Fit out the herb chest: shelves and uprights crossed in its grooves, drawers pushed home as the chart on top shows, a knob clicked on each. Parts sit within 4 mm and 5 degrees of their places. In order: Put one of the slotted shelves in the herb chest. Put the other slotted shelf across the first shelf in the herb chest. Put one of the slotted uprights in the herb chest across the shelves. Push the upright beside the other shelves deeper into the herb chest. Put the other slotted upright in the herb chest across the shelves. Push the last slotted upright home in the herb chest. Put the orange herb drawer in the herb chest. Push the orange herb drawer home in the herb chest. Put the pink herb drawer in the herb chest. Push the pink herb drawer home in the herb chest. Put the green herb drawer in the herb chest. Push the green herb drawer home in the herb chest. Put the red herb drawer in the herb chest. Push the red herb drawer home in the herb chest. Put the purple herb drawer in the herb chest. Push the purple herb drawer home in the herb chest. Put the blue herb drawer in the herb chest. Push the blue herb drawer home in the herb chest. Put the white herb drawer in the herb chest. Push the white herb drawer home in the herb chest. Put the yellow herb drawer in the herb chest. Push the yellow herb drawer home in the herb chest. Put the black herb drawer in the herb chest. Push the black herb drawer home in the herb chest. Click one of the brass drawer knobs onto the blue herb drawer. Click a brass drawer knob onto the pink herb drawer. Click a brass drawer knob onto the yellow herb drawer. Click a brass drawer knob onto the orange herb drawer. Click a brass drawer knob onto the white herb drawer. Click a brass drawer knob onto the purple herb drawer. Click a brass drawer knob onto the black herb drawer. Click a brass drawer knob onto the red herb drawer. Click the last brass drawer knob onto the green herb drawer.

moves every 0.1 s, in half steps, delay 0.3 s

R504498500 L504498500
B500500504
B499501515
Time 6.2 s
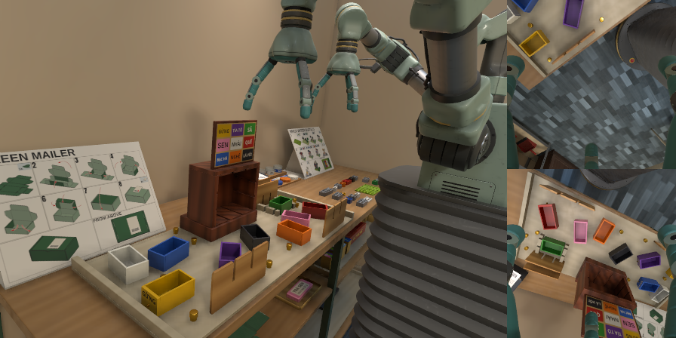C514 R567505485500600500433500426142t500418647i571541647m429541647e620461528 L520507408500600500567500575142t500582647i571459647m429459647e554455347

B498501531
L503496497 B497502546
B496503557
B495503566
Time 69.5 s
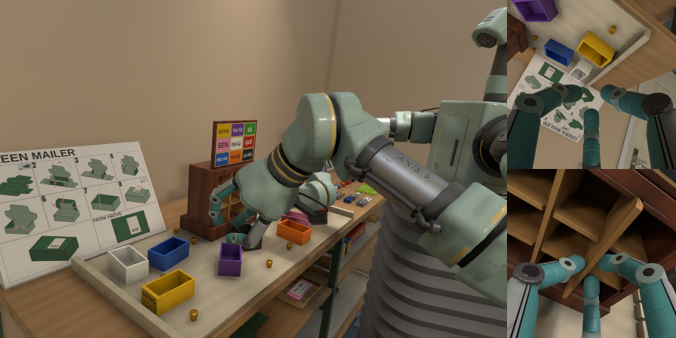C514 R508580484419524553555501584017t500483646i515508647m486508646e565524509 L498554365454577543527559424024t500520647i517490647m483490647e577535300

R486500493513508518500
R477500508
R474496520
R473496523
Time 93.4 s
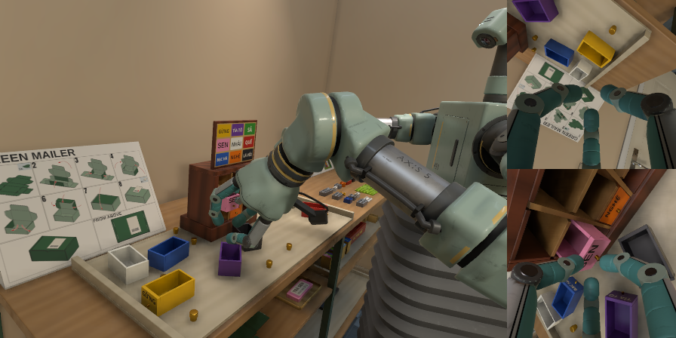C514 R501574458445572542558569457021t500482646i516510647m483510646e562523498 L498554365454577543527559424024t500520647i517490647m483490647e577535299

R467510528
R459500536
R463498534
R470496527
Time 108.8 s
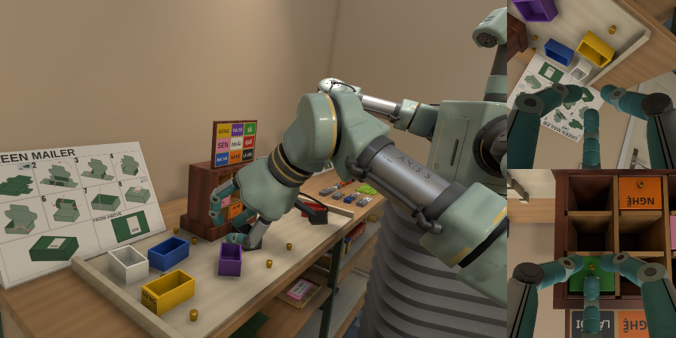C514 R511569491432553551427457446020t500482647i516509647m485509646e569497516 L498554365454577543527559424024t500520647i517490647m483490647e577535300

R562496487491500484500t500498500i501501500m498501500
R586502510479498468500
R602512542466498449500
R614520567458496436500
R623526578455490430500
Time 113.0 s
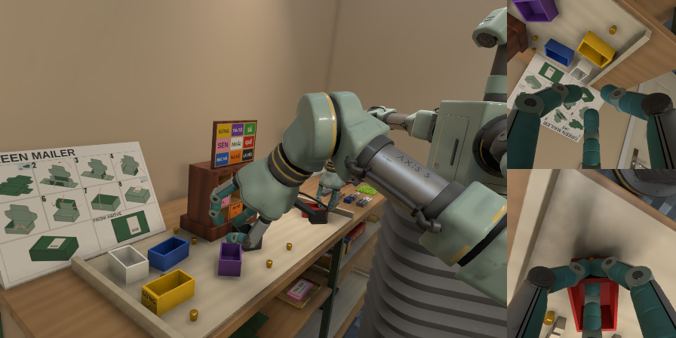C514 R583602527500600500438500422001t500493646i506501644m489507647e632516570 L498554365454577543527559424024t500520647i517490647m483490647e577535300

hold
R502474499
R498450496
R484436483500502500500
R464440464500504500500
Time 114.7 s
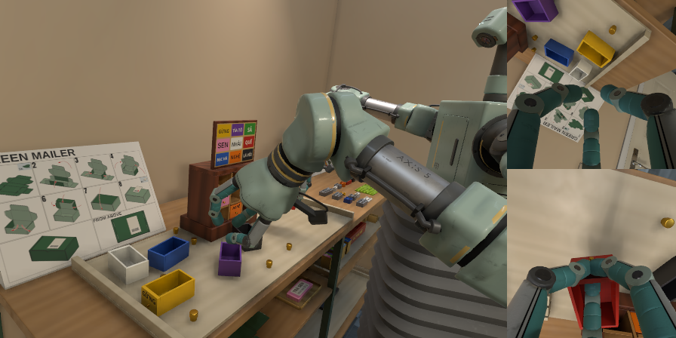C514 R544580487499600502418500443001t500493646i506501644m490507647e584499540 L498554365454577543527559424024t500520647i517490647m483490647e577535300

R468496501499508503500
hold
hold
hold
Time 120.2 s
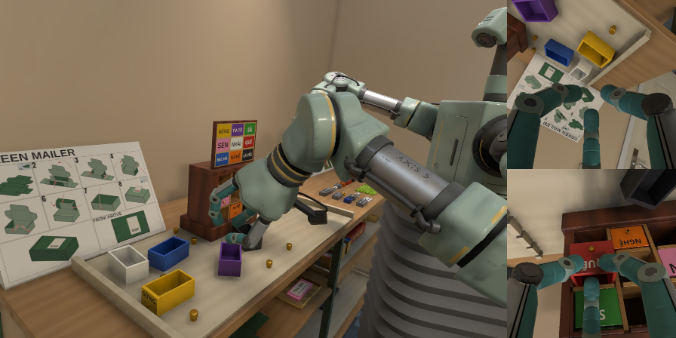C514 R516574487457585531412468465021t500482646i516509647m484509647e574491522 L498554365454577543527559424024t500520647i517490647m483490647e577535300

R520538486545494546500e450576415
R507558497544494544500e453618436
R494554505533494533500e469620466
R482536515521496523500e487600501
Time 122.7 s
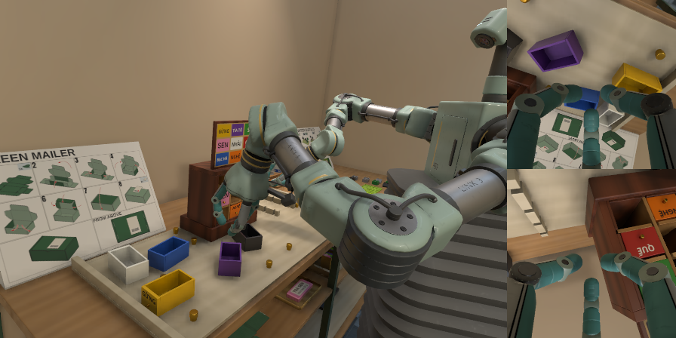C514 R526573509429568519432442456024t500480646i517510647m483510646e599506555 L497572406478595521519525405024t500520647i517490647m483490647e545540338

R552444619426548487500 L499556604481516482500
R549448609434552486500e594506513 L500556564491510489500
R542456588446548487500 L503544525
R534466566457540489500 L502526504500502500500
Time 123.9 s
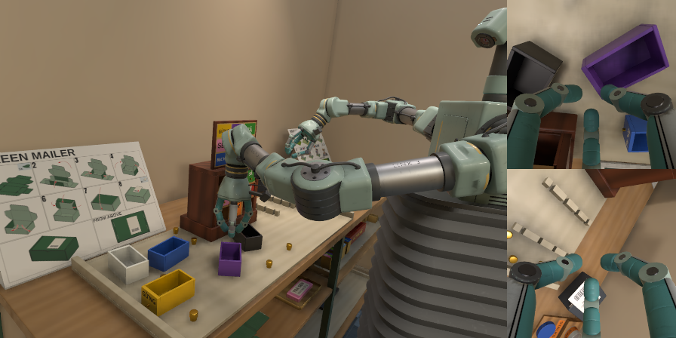C514 R545555551439577483425451545024t500480646i517510647m483510646e651507571 L496591441500600500502500400024t500520647i517490647m483490647e538542384

R502496495 L502496495
R501496493
hold
hold
L501496497
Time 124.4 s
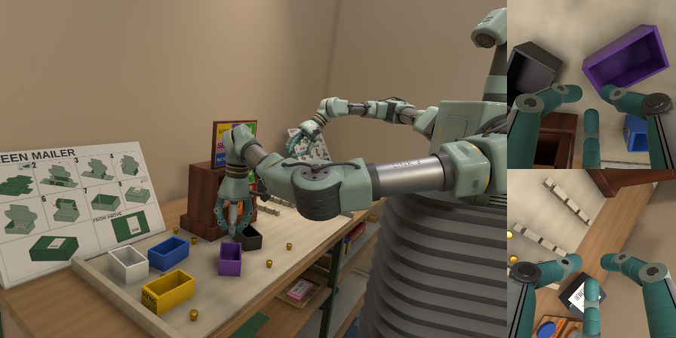C514 R545555551439577483425451545024t500480646i517510647m483510646e651507571 L496591441500600500502500400024t500520647i517490647m483490647e538542384

R501496497
hold
L503500497
L503516497500498500500
L503534497502496499500
L503542497
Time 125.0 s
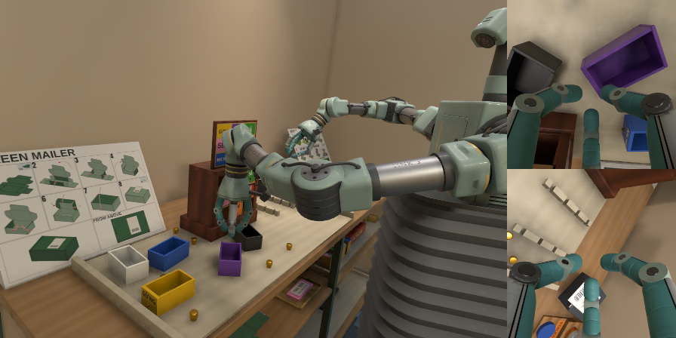C514 R545555551439577483425451545024t500480646i517510647m483510646e651507571 L496591440500600500502500400024t500520647i517490647m483490647e538541384

L503540497t500495500i497502500m504502500
L503536497i496503500m504503500
L503532497t500495500i496503500m504503500
L501522497t500495500i496503500m505503500
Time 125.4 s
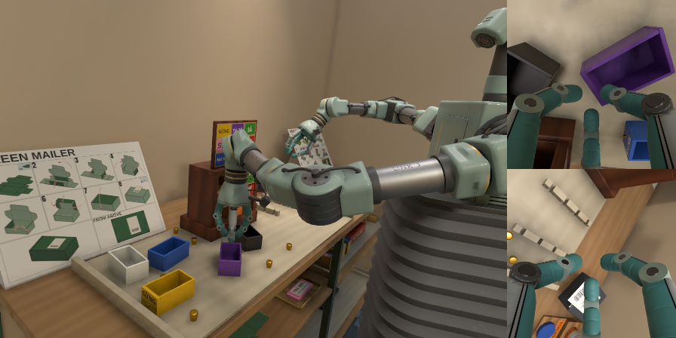C514 R545555551439577483425451545024t500480646i517510647m483510646e651507571 L496596440500600500504500400024t500520647i517490647m483490647e539544384

Lt500495500i495503500m505502500
Lt500499500m501500500
Lt500500499i495503499
Li494504499
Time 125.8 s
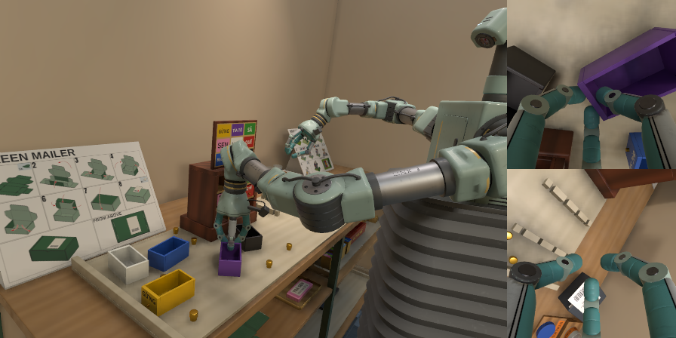C514 R545555551439577483425451545024t500480646i517510647m483510646e651507571 L496602440500600500504500400013t500514647i513493647m487493647e540548384

hold
Lt500494498i495504497m506504497
L504496498t500485493i486510489m517510490
Lt500477487i477515480m525515481
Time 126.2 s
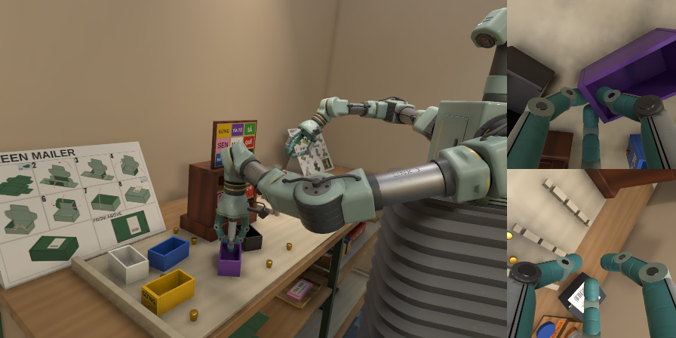C514 R545555551439577483425451545024t500480646i517510647m483510646e651507571 L496602440500600500504500400010t500514647i509494647m489493647e540548384

Lt500476485i476517479m523515481
L503484497m523515480
L501460497500502500500i477517480m523515481
L507440501500514500500
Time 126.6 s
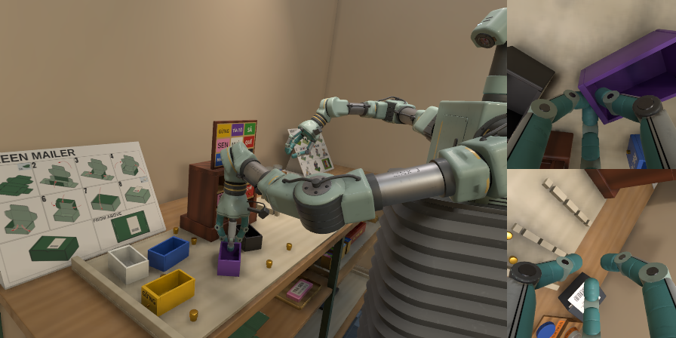C514 R545555551439577483425451545024t500480646i517510647m483510646e651507571 L496602440500600500504500400003t500512646i505495646m494495645e540548384

L519430507500534500500
L534432513501560502500
L549436517501586502500
L562440520501604502500
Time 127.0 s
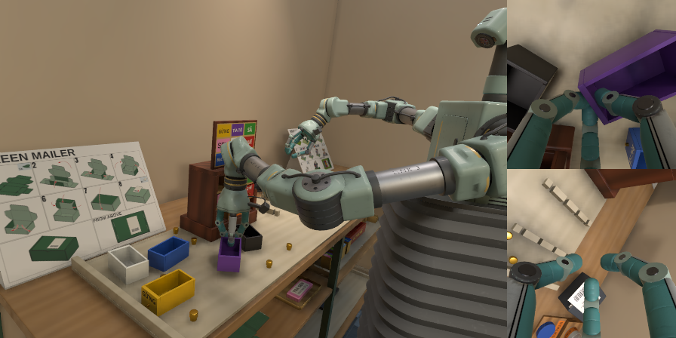C514 R545555551439578483425451545024t500480646i517510647m483510646e651507571 L496598440500600500502500400002t500512646i505495645m494495644e539545384

L570442519499614503500i476516479e498496501
L572444518499618503500
L573444520499618503500
L567442522499618503500e493472510
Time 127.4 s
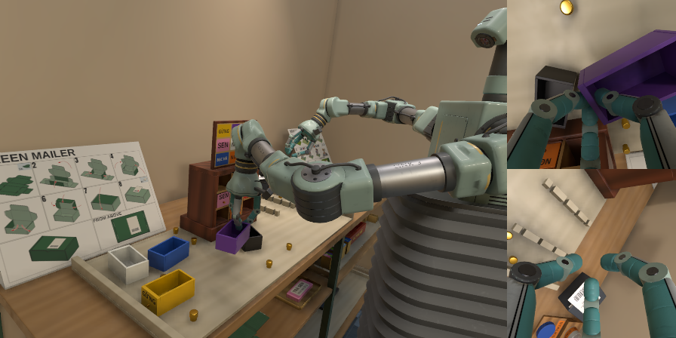C514 R545555551439577483425451545024t500480646i517510647m483510646e651507571 L503587443499600501459500409002t500512646i505495645m494495644e538541382

L561442527499616503500e490456516
L550442537499616503500e492454530
L537442547498618501500e495452546
L522446554496612502500e500456557
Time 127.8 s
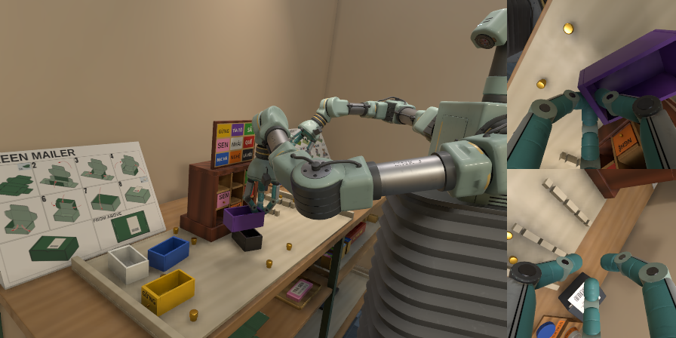C514 R545555551439577483425451545024t500480646i517510647m483510646e651507571 L515578447498600501410499457002t500512646i505495645m494495644e537539382

L510450555497600503500e502458563
L495462553499578503500e505464559
L483476545501552502500e507476554
L479488531500528500500
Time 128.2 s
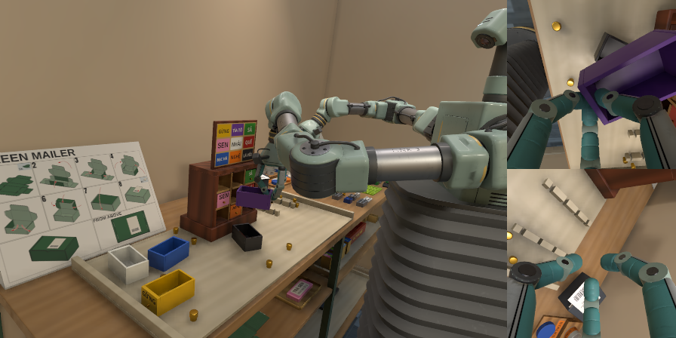C514 R545555551439577483425451545024t500480646i517510647m483510646e651507571 L522568455498600502403497524002t500512646i505495645m494495644e536531388

L485494516
hold
L499496498501502502500
hold
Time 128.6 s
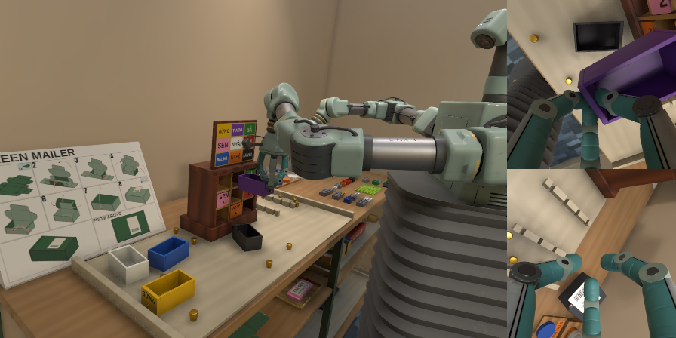C514 R545555551439577483425451545024t500480646i517510647m483510646e651507571 L520564463498600502418497558002t500512646i505495645m494495644e536526396

hold
hold
L499498498
L496500502
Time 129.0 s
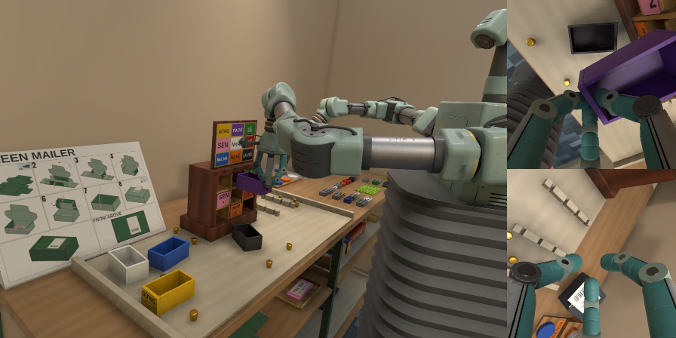C514 R545555551439577483425451545024t500480646i517510647m483510646e651507571 L519563464497600502420497560002t500512646i505495645m494495644e537525398

L493500503
L492500506
L492498506
L492498506
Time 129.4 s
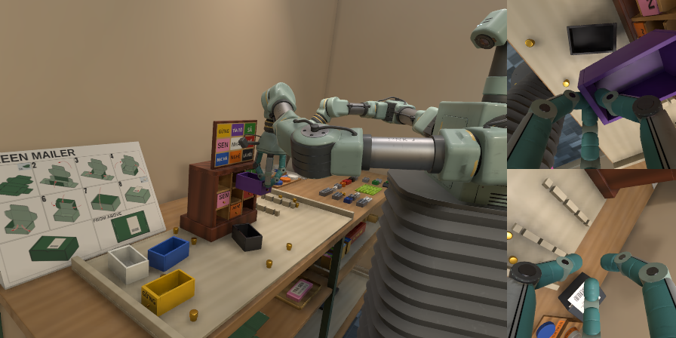C514 R545555551439577483425451545024t500480646i517510647m483510646e651507571 L518564465497600502420497560002t500512646i505495645m494495644e537526398

L491496504
L491496504
L491496504
L494496505
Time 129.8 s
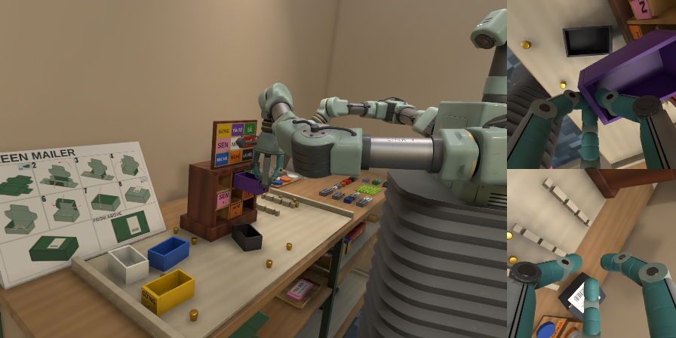C514 R545555551439577483425451545024t500480646i517510647m483510646e651507571 L516564466497600502420497560002t500512646i505495645m494495644e537526400

L496496502
hold
hold
hold
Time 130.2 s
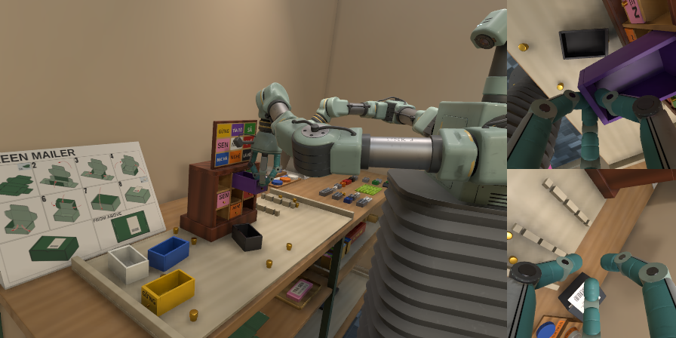C514 R545555551439577483425451545024t500480646i517510647m483510646e651507571 L515564468497600502420497560002t500512646i505495645m494495644e538526402

L491496504502500505500
L480496514505498511500
L475498518514498522500
L477498517524500533500
L480500514530500541500t500477486
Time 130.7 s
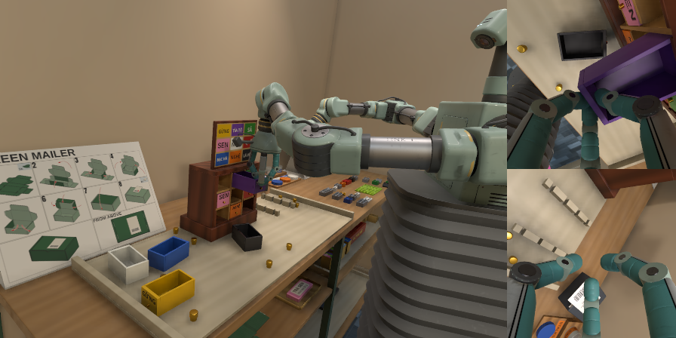C514 R545555551439577483425451545024t500480646i517510647m483510646e651507571 L513564468496600502420495560002t500512646i505495645m494495644e538526403

L481498511532500542500
L483496510532500541500
L485496511527500536500e516568482
L490496507518500525500t500482489i484512486m515511488
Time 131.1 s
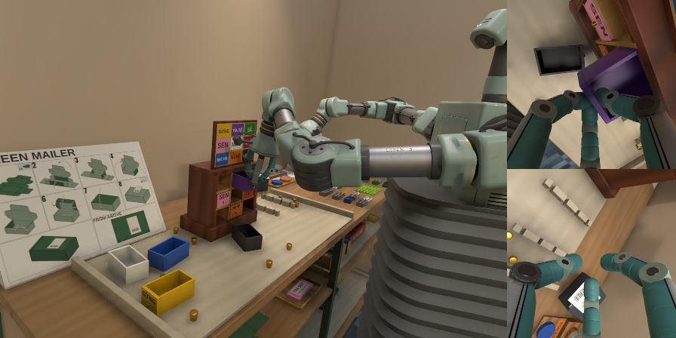C514 R545555551439577483425451545024t500480646i517510647m483510646e651507571 L509565472478596515422473557003t500513647i505494645m494494644e539533401

Lt500494495i499504496m501503497
Lt500503498i510497501m491497502
Lt500503498i511496502m490496503
Lt500502499i511496503m490497503
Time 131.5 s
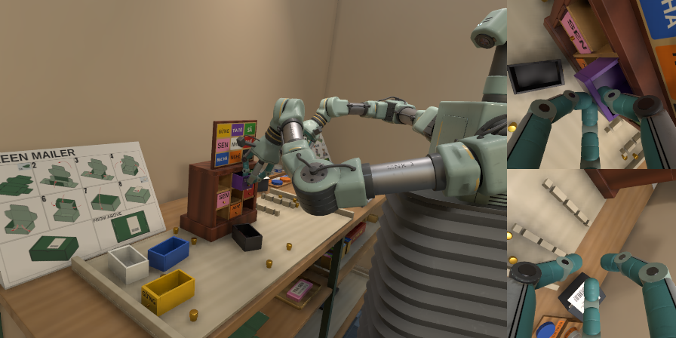C514 R545555551439577483425451545024t500480646i517510647m483510646e651507571 L505565474461588527429453552004t500515648i505495645m495495644e541544397

L503494497i508497502m493498502
L505480496i502499501m497499501
L509464491503500503500m500500501
L519466485511500515500m501500500
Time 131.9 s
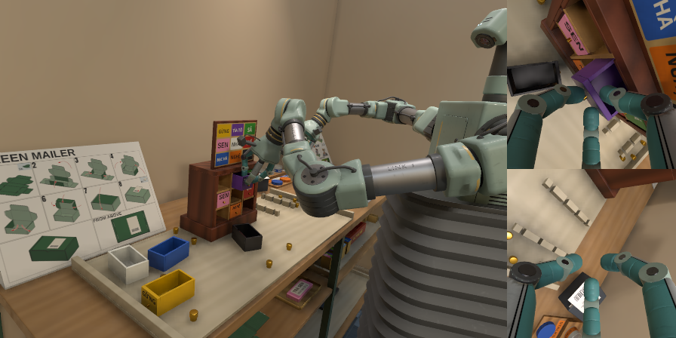C514 R545555551439577483425451545024t500480646i517510647m483510646e651507571 L505564474460587528430451552021t500519646i516491646m485491646e541545396

L529480476521500528500
L534502474528500538500
L532520474532500542500
L523542483532502542500
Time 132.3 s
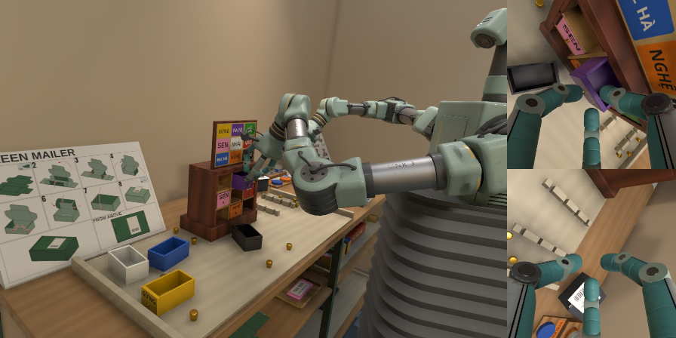C514 R545555551439577483425451545024t500480646i517510647m483510646e651507571 L507560473456584531432446550022t500519646i517490647m484491647e540543395

L510554493531502539500
L494546505522502529500
L479528516514500520500e523538487
L465510525507500510500
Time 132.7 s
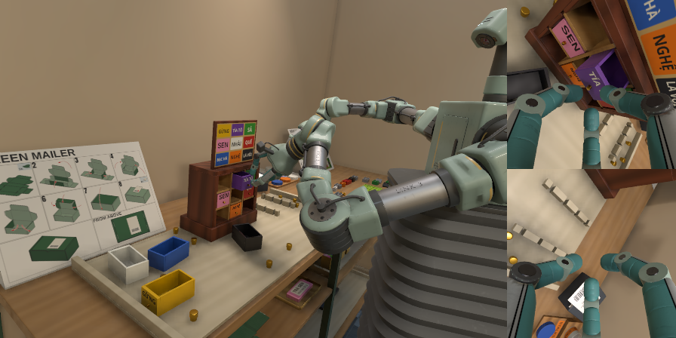C514 R545555551439577483425451545024t500480646i517510647m483510646e651507571 L511564470438564545448423538022t500519646i517490647m484491647e545558384

L457502531
L460496527
L468494521
L481494511
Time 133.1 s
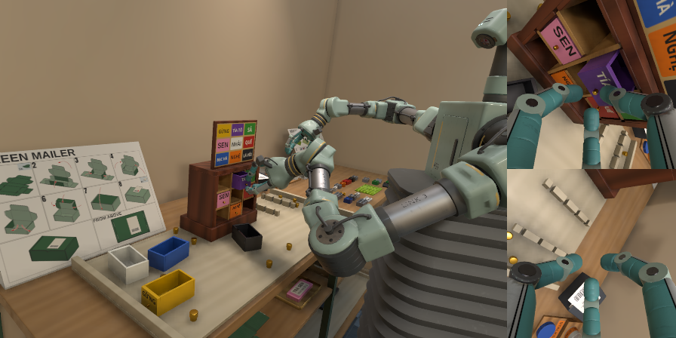C514 R545555551439578483425451545024t500480646i517510647m483510646e651507571 L507569474432553550457415532022t500519646i517490647m484491647e549567380

L493496503
Lt500500501
hold
hold
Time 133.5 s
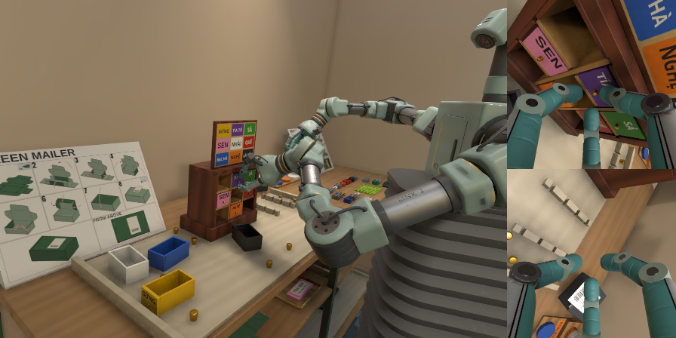C514 R545555551439577483425451545024t500480646i517510647m483510646e650507571 L501569478432553550457415531021t500518646i517490647m484491647e548564383

hold
L517496484502498499500t500502501
L529496467504496494500t500504501i501500500m499499500
L518502448513484481500t500503500
L493512435524470465500t500501500
L464524424534454449500
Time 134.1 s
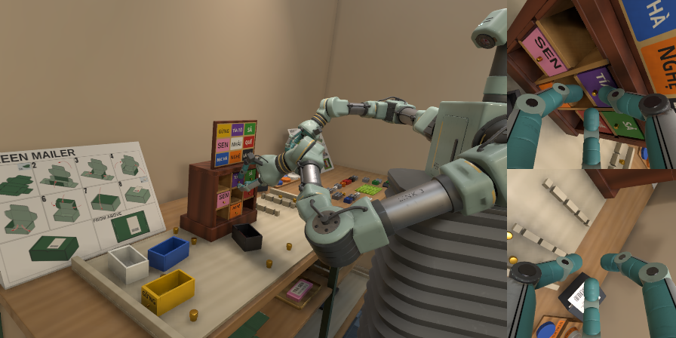C514 R545555551439577483425451545024t500480646i517510647m483510646e650507571 L502568477432553550457415531022t500518647i517490647m484491647e548564383

L446534415542442437500e518526481
L436538406545434434500e517522484
L435540404545428434500
L427540408541422435500
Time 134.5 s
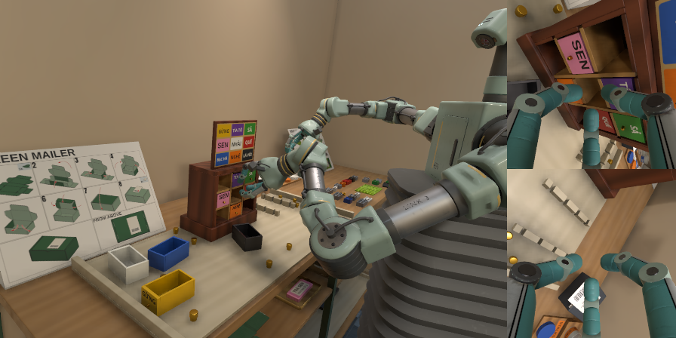C514 R545555551439577483425451545024t500480646i517510647m483510646e651507571 L502570467434559547440421514024t500521647i517490647m483490647e550568378

L420540415538420439500
L404538429535418442500
L394536445533420448500
L392534461526426455500
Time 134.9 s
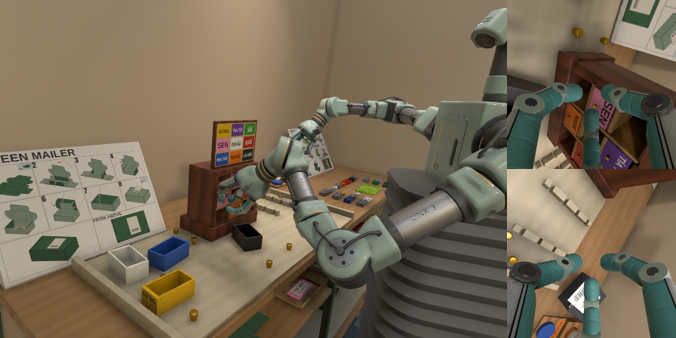C514 R545555551439577483425451545024t500480646i517510647m483510646e651507571 L490578452443572539418453466024t500520647i517490647m483490647e552571375

L403532476521438464500
L432536485512458477500
L461540491506476489500
L484530494
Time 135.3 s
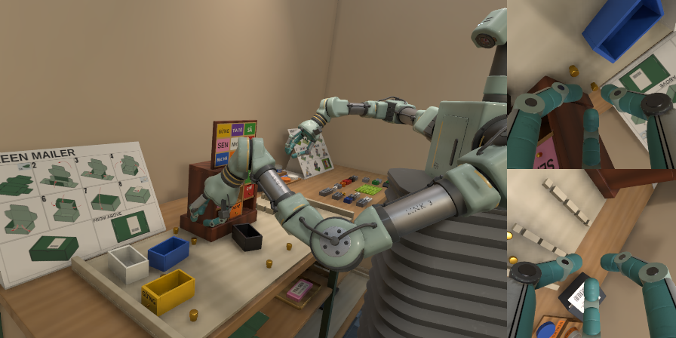C514 R545555551439578483425451545024t500480646i517510647m483510646e651507571 L473585441453583529435489425024t500520647i517490647m483490647e549565381

L496514495500496500500
hold
hold
hold
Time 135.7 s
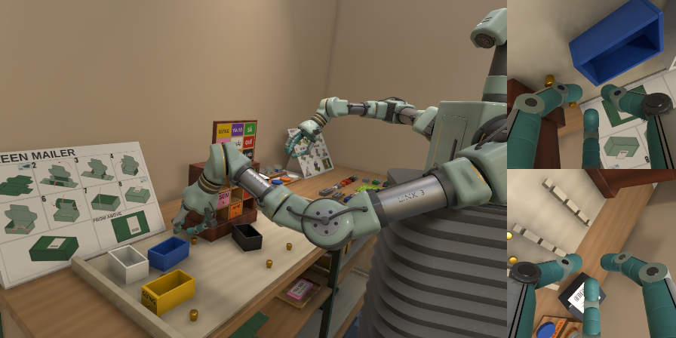C514 R545555551439577483425451545024t500480646i517510647m483510646e651507571 L463592439457587525450500413024t500520647i517490647m483490647e546559386

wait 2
L504498498
hold
L502498499
L502496499
hold
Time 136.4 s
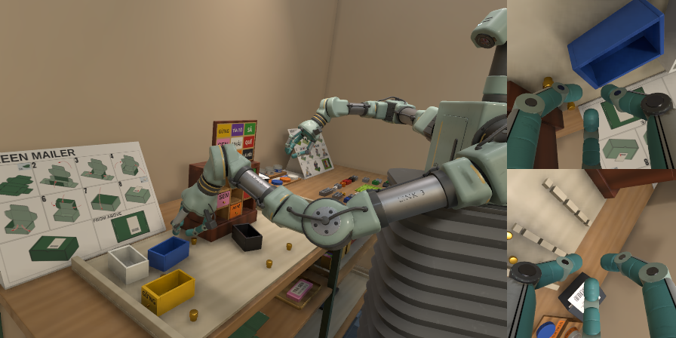C514 R545555551439577483425451545024t500480646i517510647m483510646e651507571 L463593439456587524451500413024t500520647i517490647m483490647e546559386

hold
L504514498502496499500
L504532498503494501500
L504544498
L503542497t500495500i495502500m504503500
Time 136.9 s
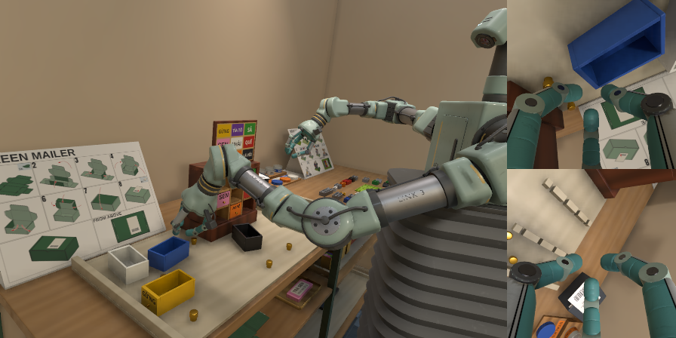C514 R545555551439577483425451545024t500480646i517510647m483510646e651507571 L463593440457587524451500413024t500520647i517490647m483490647e546559387

L503536497t500494500i495503500
L503532497t500494500i494503500m505503500
L503522497t500494500i494503500m505503500
Lt500494500i494503500m505503500
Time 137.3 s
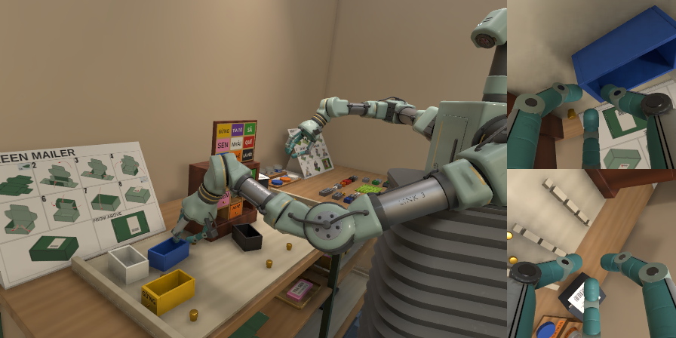C514 R545555551439577483425451545024t500480646i517510647m483510646e651507571 L463599440456586524453501412023t500519647i517491647m484490647e547562387

Lt500499499i494504499m503502499
Lt500498498i498503498
Lt500488494i488509492m512508493
Lt500478489i479514484m520513486
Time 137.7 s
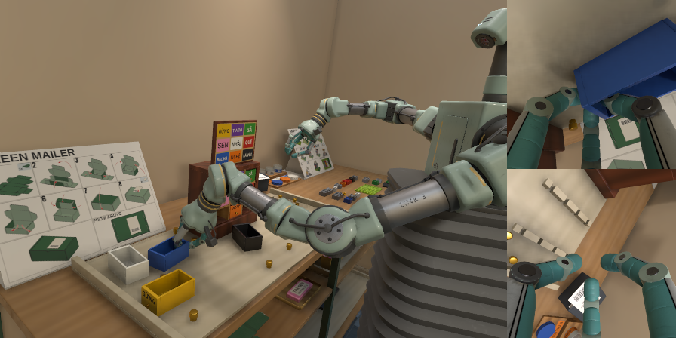C514 R545555551439577483425451545024t500480646i517510647m483510646e651507571 L463604439456586524453501412010t500513648i510493648m489493647e548563386

Lt500473484i473518477m525516480
Li473519477m521516482
Li474519477
hold
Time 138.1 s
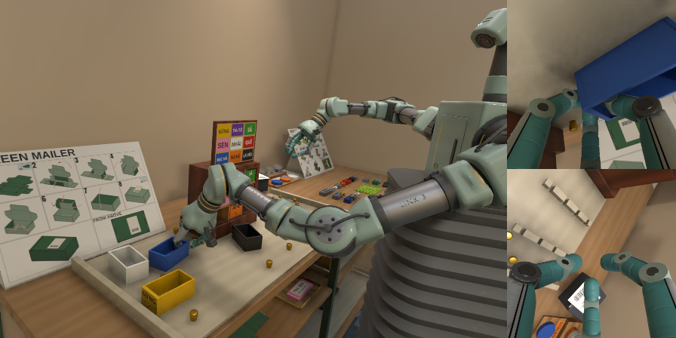C514 R545555551439577483425451545024t500480646i517510647m483510646e651507571 L463604439456586524453501412004t500512647i507493647m495495645e548563386

Li475520477m520516483
L502494499
L504474498500500500500
L505450498499502498500m519517483
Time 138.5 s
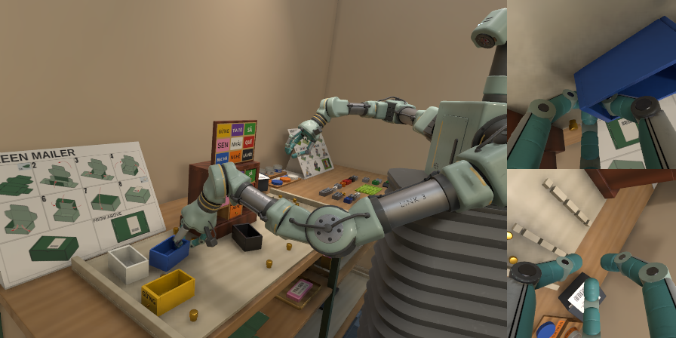C514 R545555551439577483425451545024t500480646i517510647m483510646e651507571 L463604439456586524453501412003t500511647i506493646m495495645e548563387

L519438498495516498500i474518477
L541442499491534495500
L572454500488560492500
L600460498484582490500
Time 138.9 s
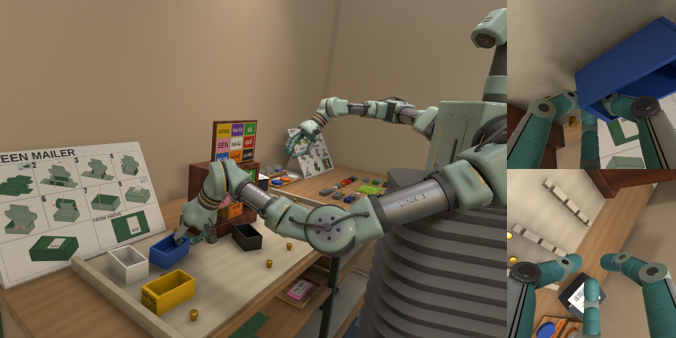C514 R545555551439578483425451545024t500480646i517510647m483510646e651507571 L463601440456587524453500412002t500511647i506494646m495495645e547562387

L619462497486598489500
L627462495489606490500t501475484m518518483e501506464
L628464497495610494500e500504467
L623470501500612496500e498500472
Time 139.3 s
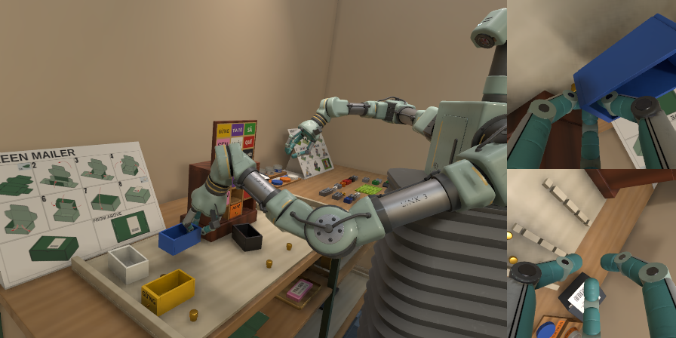C514 R545555551439577483425451545024t500480646i517510647m483510646e651507571 L474593440467590529430497429002t500511647i506493646m495495645e547562382

L613482512506614495500e499498487
L598498523513614494500e500498509
L574514537518604496500e502502539
L548524544521590497500e504502557
